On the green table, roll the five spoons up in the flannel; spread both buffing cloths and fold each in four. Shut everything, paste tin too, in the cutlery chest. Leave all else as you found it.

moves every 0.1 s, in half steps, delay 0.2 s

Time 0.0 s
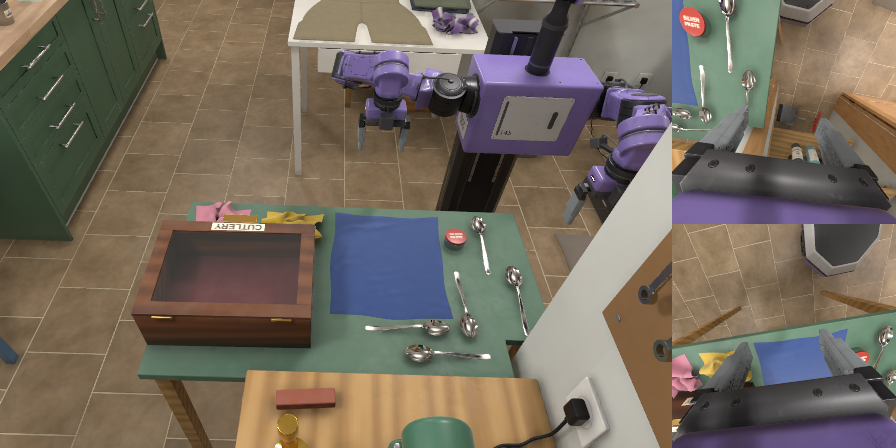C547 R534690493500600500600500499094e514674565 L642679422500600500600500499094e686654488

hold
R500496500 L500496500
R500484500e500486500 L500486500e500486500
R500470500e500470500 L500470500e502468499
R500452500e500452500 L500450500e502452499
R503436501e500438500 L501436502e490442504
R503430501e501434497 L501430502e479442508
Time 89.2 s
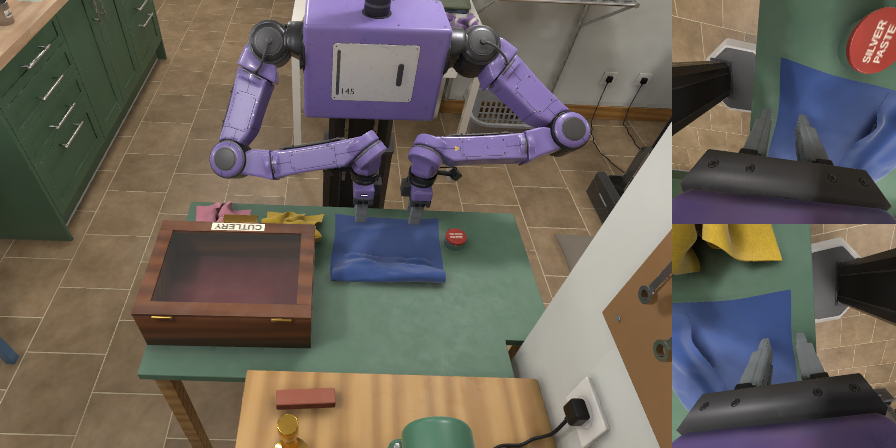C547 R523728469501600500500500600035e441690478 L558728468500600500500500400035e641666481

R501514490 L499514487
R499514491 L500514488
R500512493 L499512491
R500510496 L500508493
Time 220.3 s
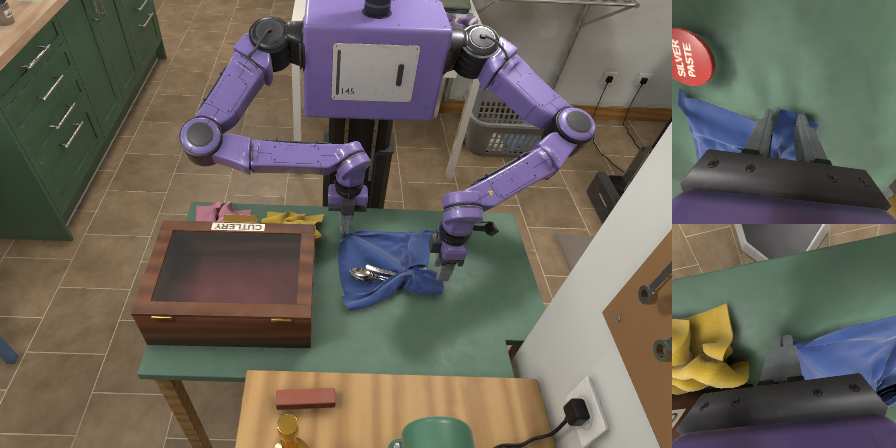C547 R513729456499600491600500500002e430666463 L570728422500600501500501400032e636658471

hold
hold
hold
hold
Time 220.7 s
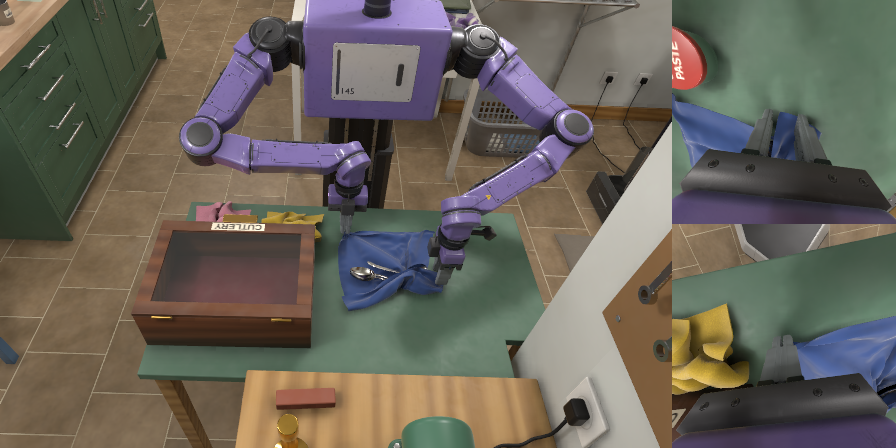C547 R513729456500600491600500500002e430666463 L570731422500600500500500400032e636658471

hold
hold
hold
L500504500
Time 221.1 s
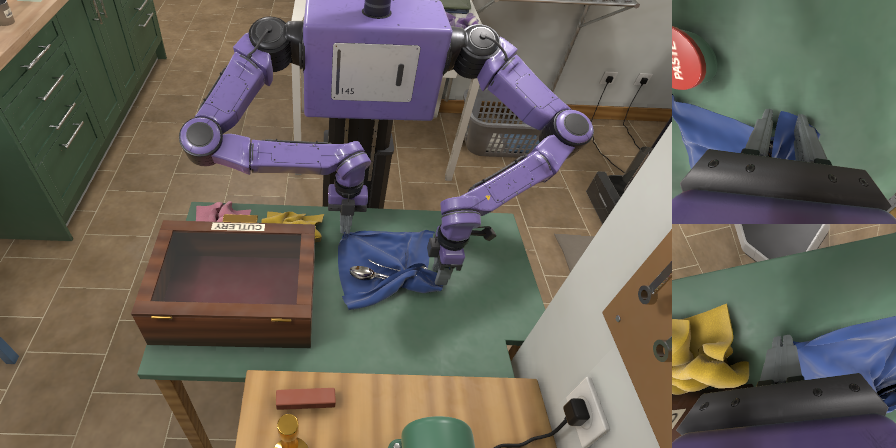C547 R513729456500600491600500500002e430666463 L570731422500600500500500400032e636659471

L500504500500500500496
hold
L500502500500500500494
hold
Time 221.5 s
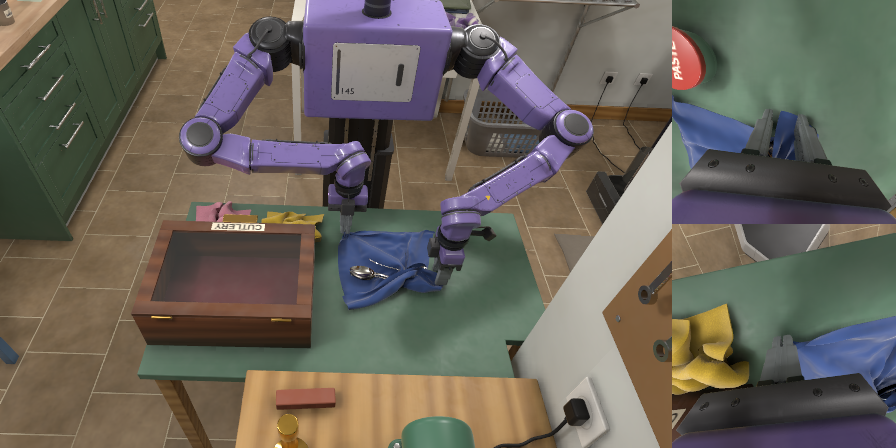C547 R513729456500600491600500500002e430666463 L570731422500600500500500400028e636659471

L500502500500500500495
L500502500500500500496
L500504500500500500497
hold
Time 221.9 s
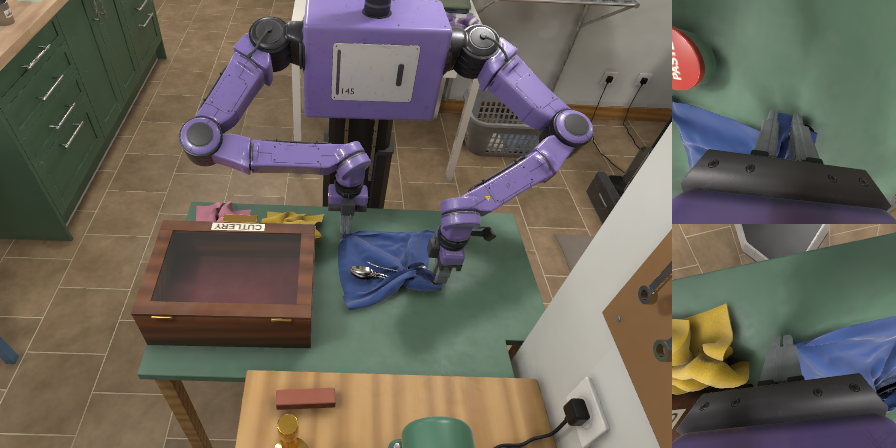C547 R513729456499600491600500500002e430666463 L570731422500600500500500400020e636659471

L501502502500500500495
L501502502
L501504502502500499497
hold
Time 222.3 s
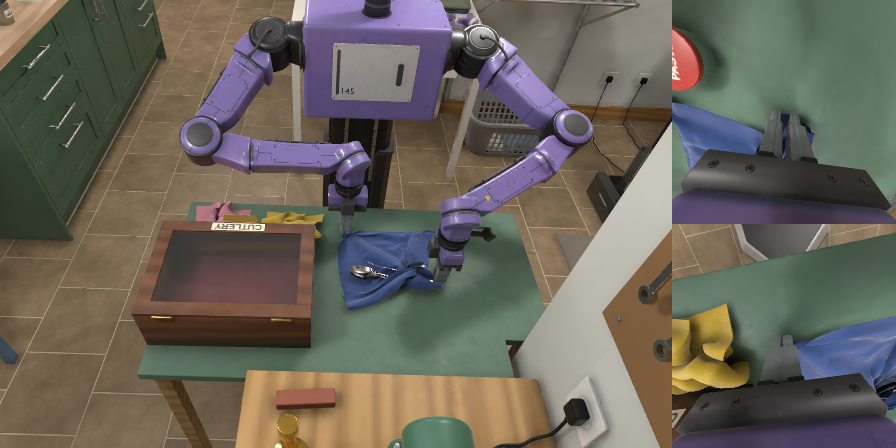C547 R513729456500600491600500500002e430666463 L570731422500600500500500400012e636659471

L500504500502500499497
hold
L500502500500500500497
L500504500
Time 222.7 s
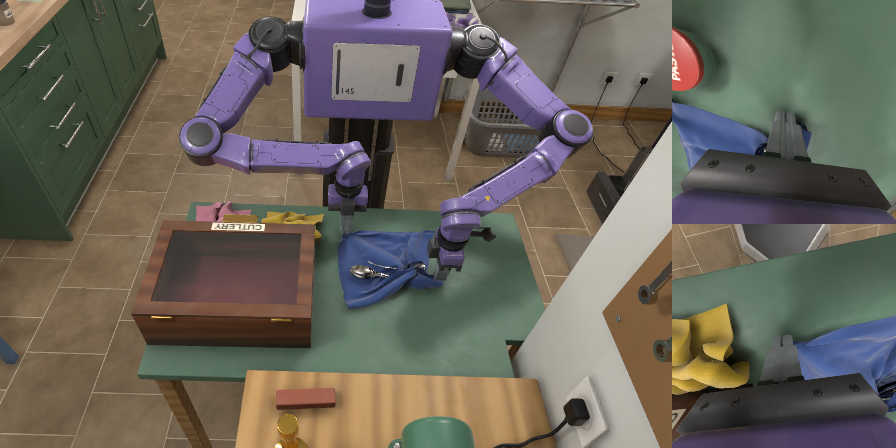C547 R513729456500600491600500500002e430666463 L570732422500600500500500400002e636659471

hold
L500504500500500500504
hold
hold
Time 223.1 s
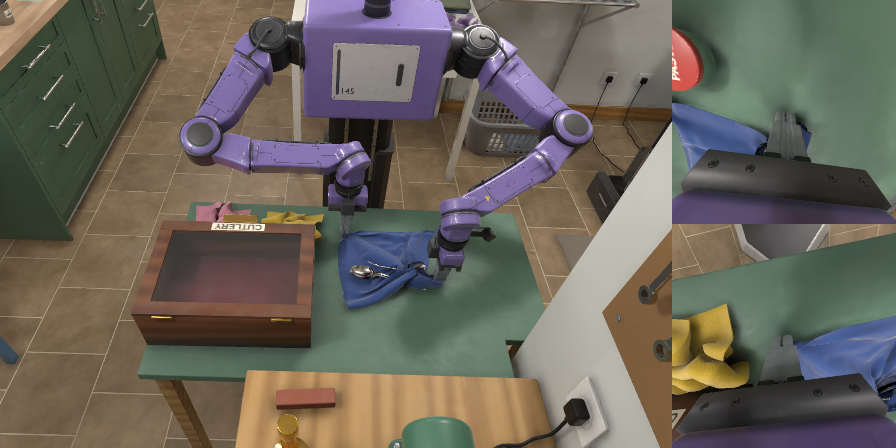C547 R513729457500600491600500500002e430666463 L570732422500600500500500400002e636659471

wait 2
L501496502
L503490501
L502478499
L502468496
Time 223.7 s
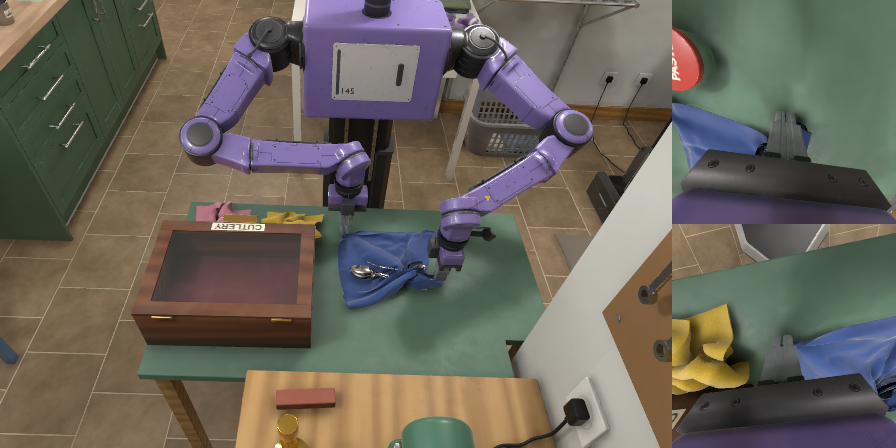C547 R513729456500600491600500500002e430666463 L570731422500600500500500400002e636658471

L501460494502500499500
L503458493
L504456491504500500500
L503456486507500500500e497486492
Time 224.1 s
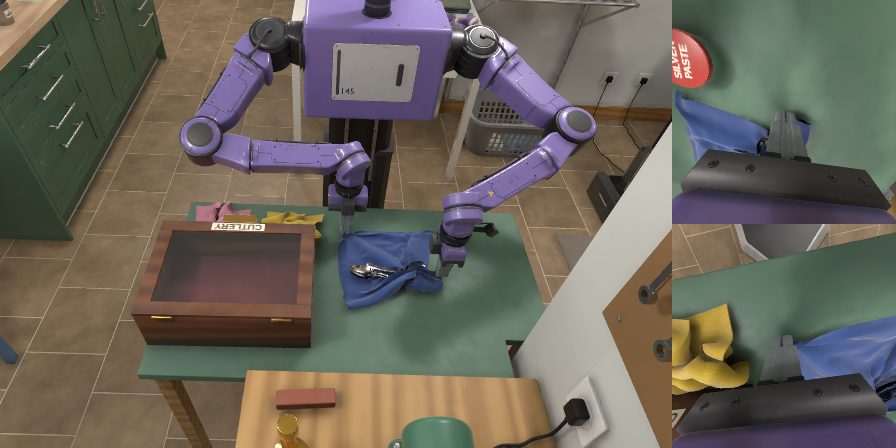C547 R513729456499600491600500500002e430666463 L571726421500600500500500400002e637656470

L504456481507500500500
L504458476507500500500
L505460471507500500500
L506462468507500500500
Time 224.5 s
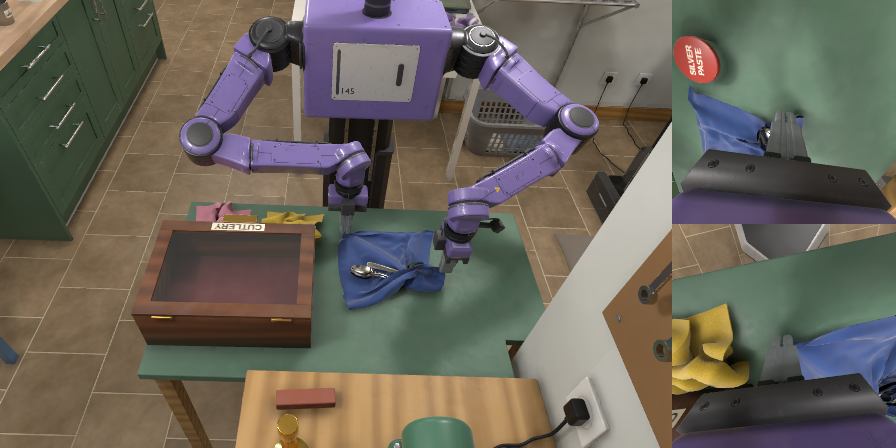C547 R513729456499600491600501500002e430666463 L571719419500600504499504400002e636653469

L505468466507500500500
L504476465507500500500
L505486463
L505492463504500500500
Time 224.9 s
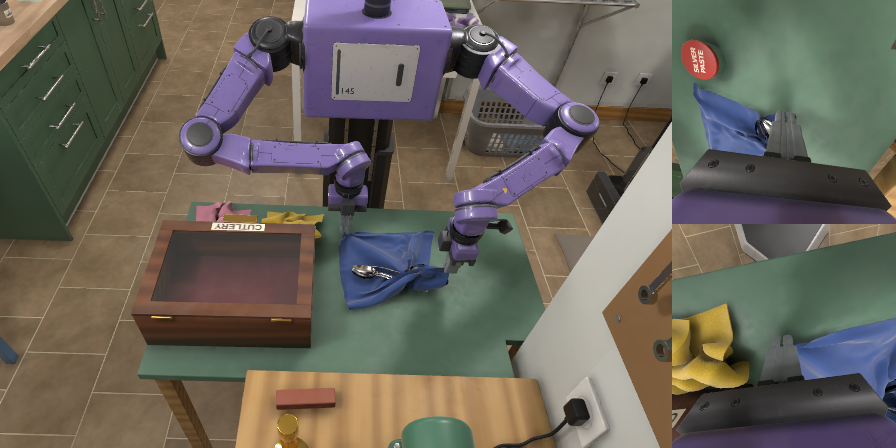C547 R513729456500600491600500500002e430666463 L572714413500600508500508400002e634650466

L508500460504500500500e475508483
L506504458504500500500
L507508455504500500500
L506508454504500500500
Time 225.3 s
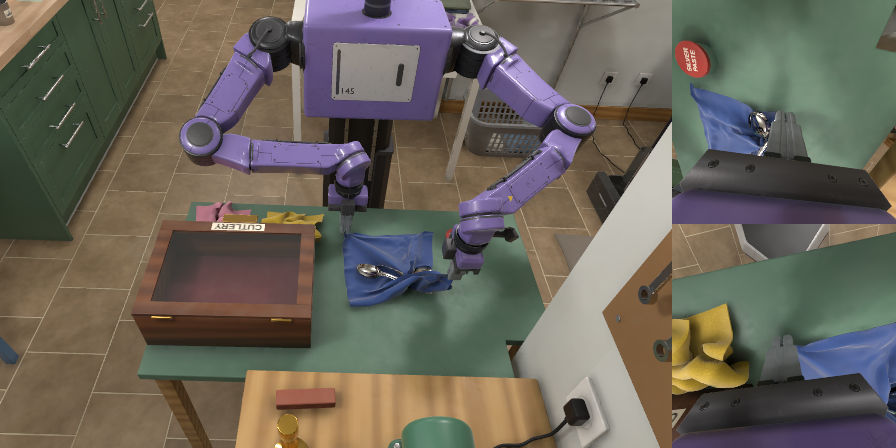C547 R513729456500600491600500500002e430666463 L573713407500599511499511401002e630651463

L505510456
L505510459504498500500
L505516466
L504520469
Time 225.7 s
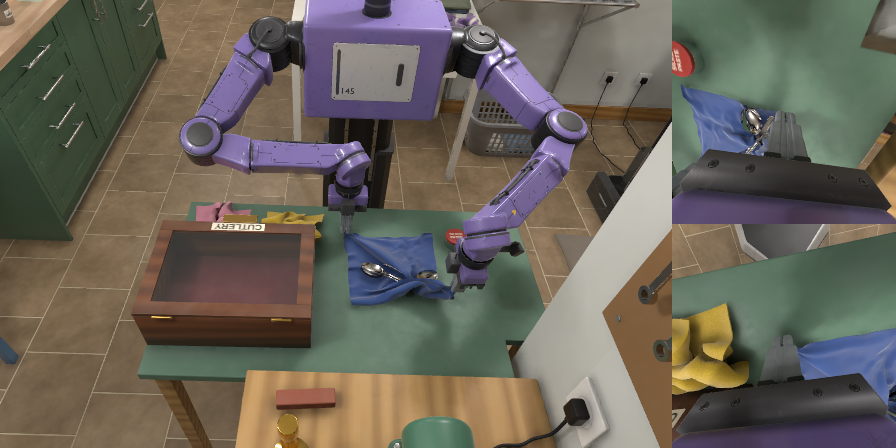C547 R513729456500600491600500500002e430666463 L574715400500599514500514401002e624651459

L506528472
L506534475
L503536479
L503536482e479522497
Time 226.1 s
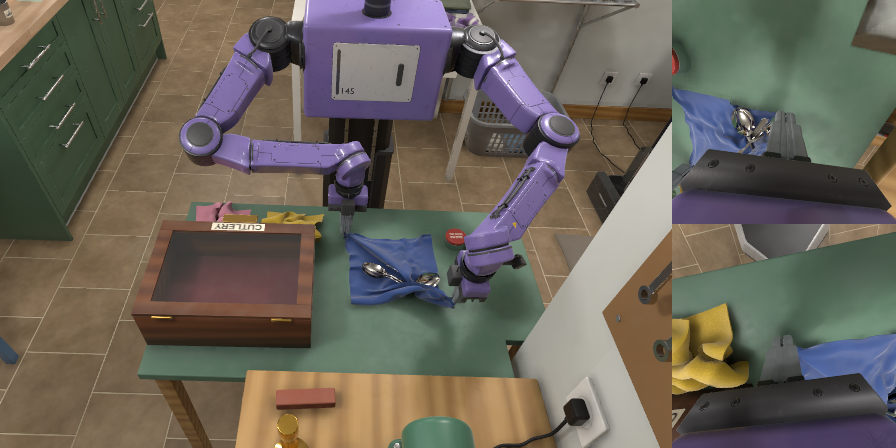C547 R513729456500600491600500500002e430666463 L575719396500599515500515401002e620653457

L501532487
L501526490
L501518494
hold
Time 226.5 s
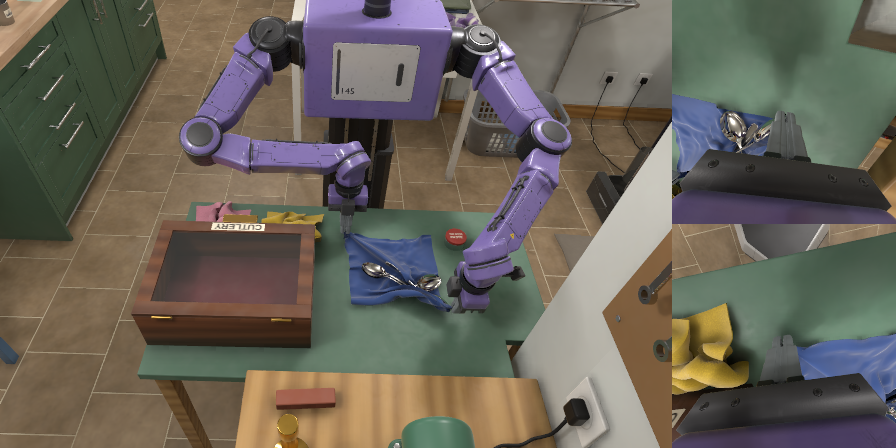C547 R513729456500600491600500500002e430666463 L575724393500599515500515401002e617656456

hold
hold
L500504500497502499500
L500508500
L499514503494500499500
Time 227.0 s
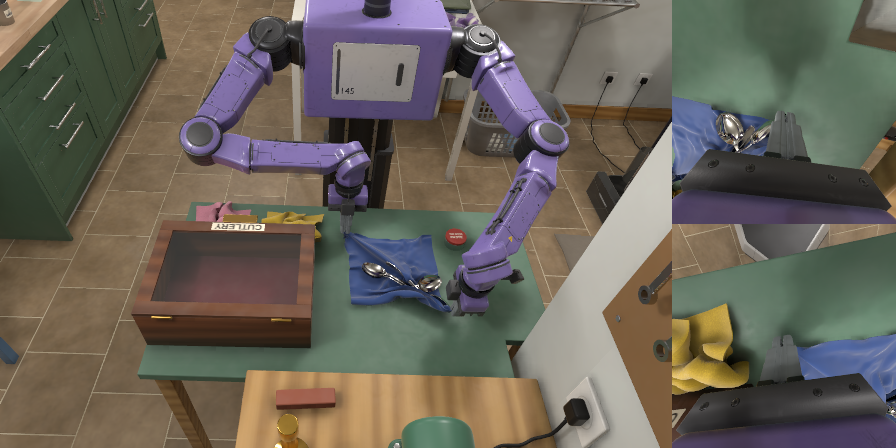C547 R513729456500600491600500500002e430666463 L575725393500599515500515401002e616656456

L498518504493500500500
L496522505493500500500
L496524505493500500500
L495518503
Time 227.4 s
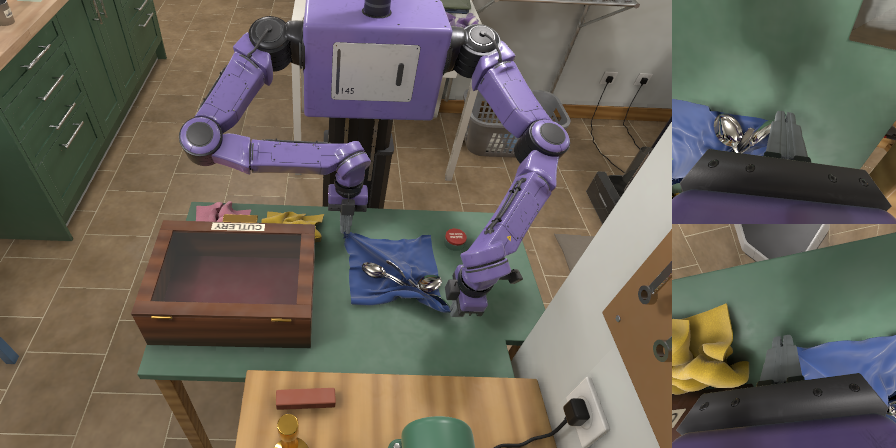C547 R513729456500600491600500500002e430666463 L575727393500599512500512401002e618657457

L495512503496500500500
L498508504
hold
hold
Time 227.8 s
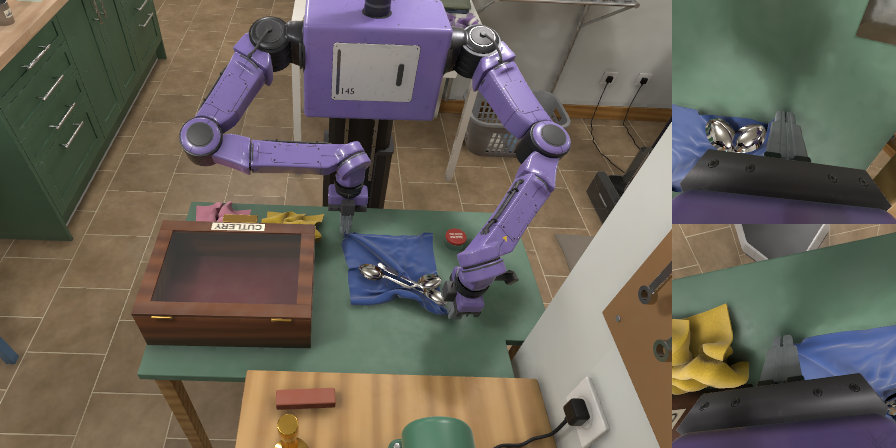C547 R513729456499600491600501500002e430666463 L574730394500600509500509400002e619658458

hold
hold
R496502500500500500514 L506500494500500500514
R489504502500500500524 L510500486500500500522
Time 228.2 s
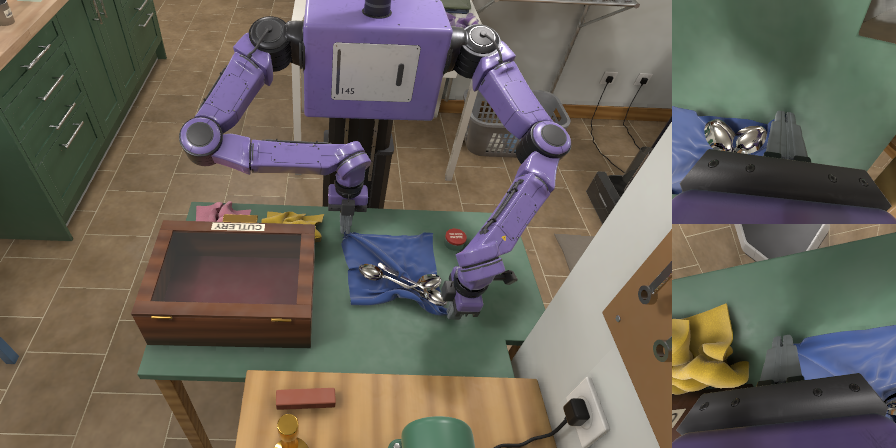C547 R513729456499600491600500500002e430666463 L574730394500600509500509400002e619658458

R484502505 L511498469497500499500
R482498509501500497505 L508498457496500500503
R485490510e481500512 L503492456493500500500e475500490
R491482508500500500503 L501486464490500499500
